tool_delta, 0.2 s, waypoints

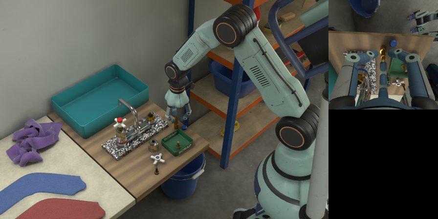R 47 1164 1215, 0 100 0, 27 0 -96, 27, tips 0 -22 146, 19 10 146, -18 11 147. Base. Camera 1226, 0 68 74, 100 0 0

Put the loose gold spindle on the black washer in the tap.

R500500513500500500501t500499500i500500500m499500499 B500500500
